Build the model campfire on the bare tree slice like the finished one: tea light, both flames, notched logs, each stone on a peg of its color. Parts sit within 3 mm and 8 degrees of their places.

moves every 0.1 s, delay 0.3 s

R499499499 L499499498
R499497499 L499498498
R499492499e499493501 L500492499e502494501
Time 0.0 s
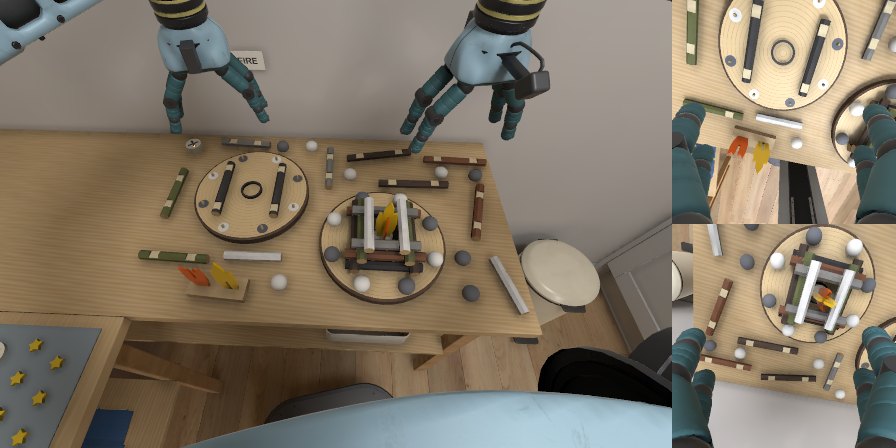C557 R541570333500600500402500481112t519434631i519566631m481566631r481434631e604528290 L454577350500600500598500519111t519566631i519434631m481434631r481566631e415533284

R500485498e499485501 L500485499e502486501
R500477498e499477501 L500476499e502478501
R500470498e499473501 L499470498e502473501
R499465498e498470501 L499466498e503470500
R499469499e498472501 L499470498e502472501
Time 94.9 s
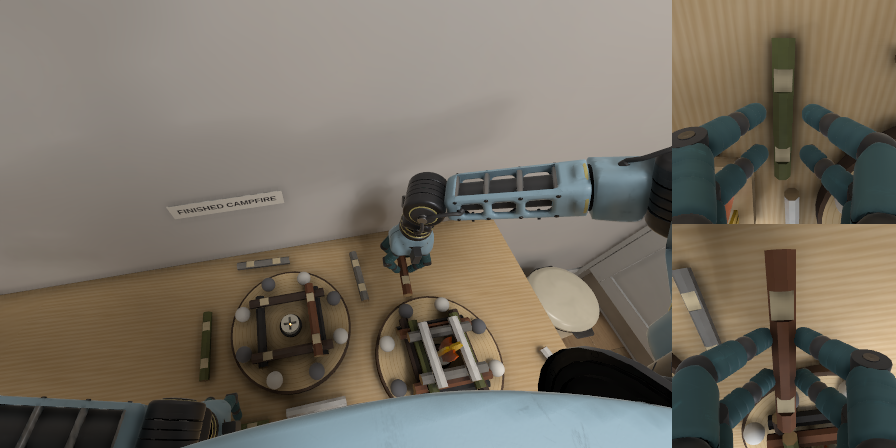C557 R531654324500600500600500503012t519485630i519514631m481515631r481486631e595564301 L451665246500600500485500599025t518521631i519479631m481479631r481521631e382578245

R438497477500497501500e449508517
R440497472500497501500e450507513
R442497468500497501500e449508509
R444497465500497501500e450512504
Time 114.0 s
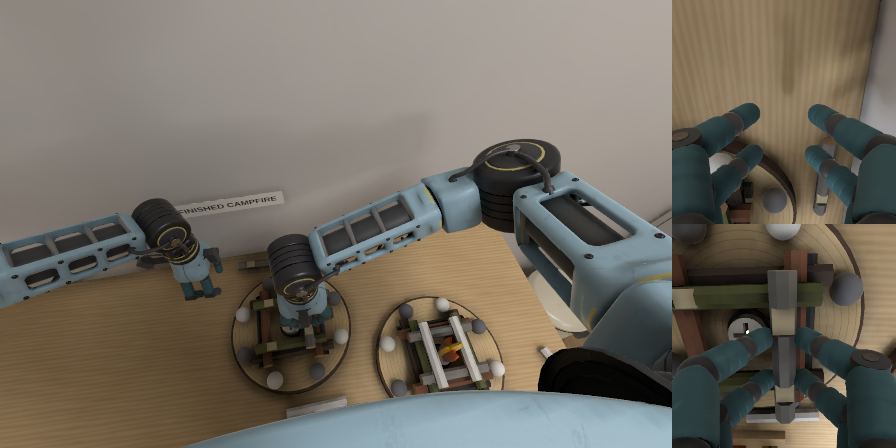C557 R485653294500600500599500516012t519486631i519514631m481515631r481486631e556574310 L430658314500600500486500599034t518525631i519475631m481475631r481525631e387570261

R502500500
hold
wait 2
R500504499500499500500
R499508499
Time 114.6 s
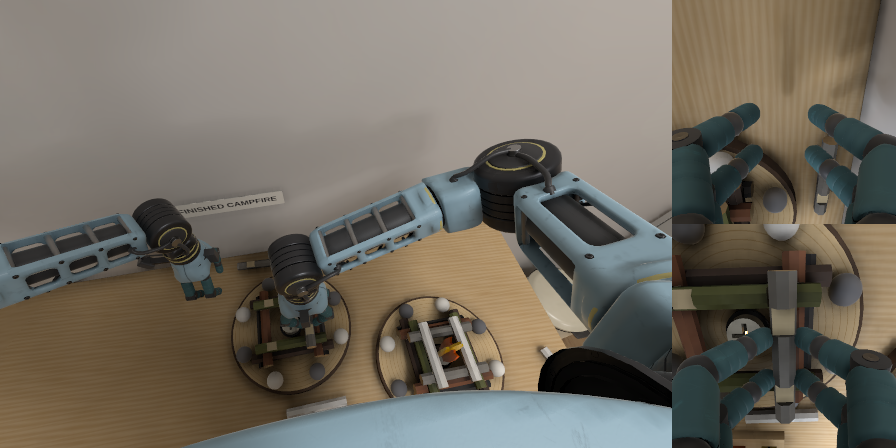C557 R485653295500600500599500516012t519486631i519514631m481515631r481486631e556574310 L431658314500600500486500599034t518525631i519475631m481475631r481525631e387570261

R499510499499499500500
R500509499
hold
hold
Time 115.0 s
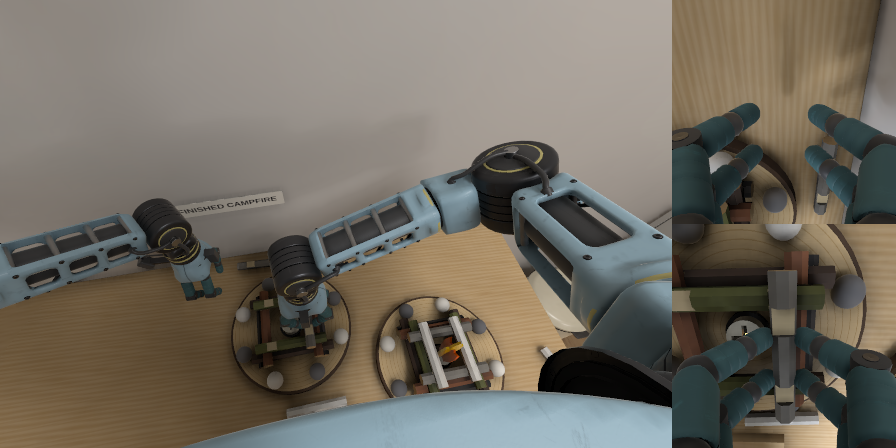C557 R485655295500600500599500517012t519486631i519514631m481515631r481486631e556575309 L431658314500600500486500599034t518525631i519475631m481475631r481525631e387570261

hold
Rt500508497i500485494m500487495r500512495 L509500504505500501500t500496500i500505500m500505500r500496500e503499505
Rt500503499i500495498m500496498r500504498 L517502510511500502500
Rt500499500i500501500m500501500r500499500 L528505518515500503500t500496500i500505500m500505500
R501500499t500497500i500503500m500503500r500497500 L534508522517501503500t500496500i500505500m500505500r500496500
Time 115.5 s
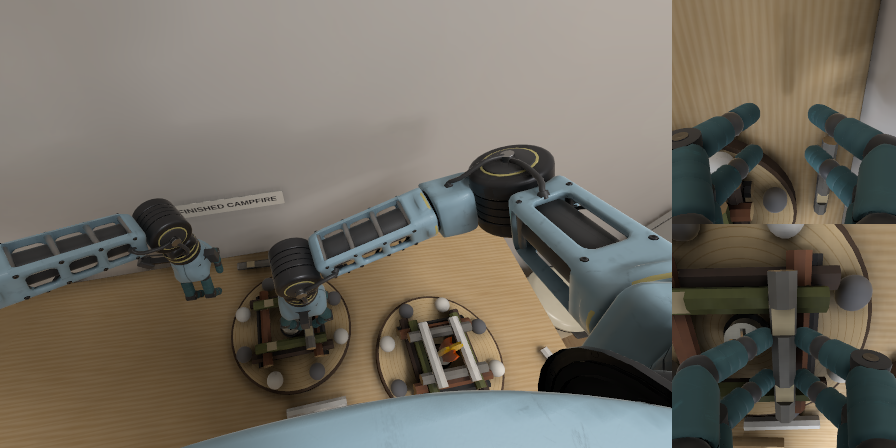C557 R485656295500600499599500517012t519486631i519514631m481515631r481486631e555576309 L431658314500600500486500599034t518525631i519475631m481475631r481525631e387570261

R501498499t500495500i500505500m500505500r500495500 L536511523515501503500t500496500i500505500m500504500r500496500
R501494499t500490500i500511499m500510500r500490500 L533513521512500502500t500496500r500496500
R501486499t500492500i500509500m500508500r500492500 L525513516508500501500t500499500i500503499m500502499r500499500
R501481499t500495500i500505500m500505500r500495500 L515512510t500495498i500508497m500508497r500493498
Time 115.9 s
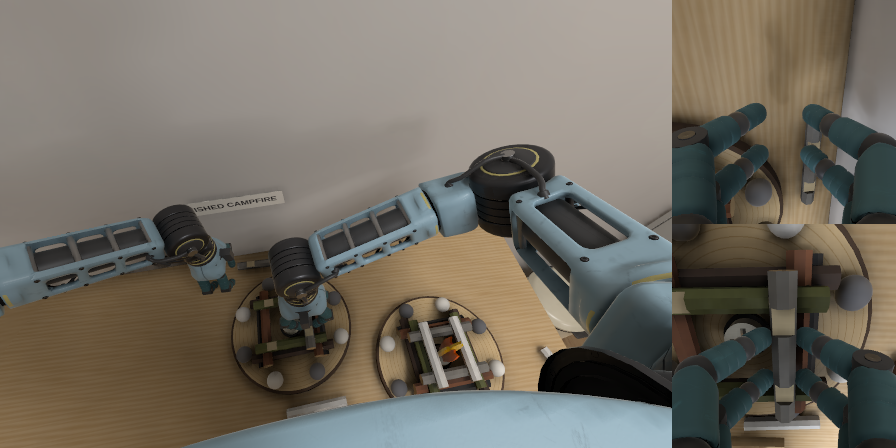C557 R485656295500600499599500517017t519483631i519517631m481517631r481483631e556576309 L440660321497599517487483598023t518520631i519481631m481481631r481520631e392573266

R501484499t500499500 L507507504t500499499i500503499m500503499r500498499
Lt500495499i500508498m500508498r500492498
Lt500493498i500512496m500511496r500488496
L501500499t500492498m500511496
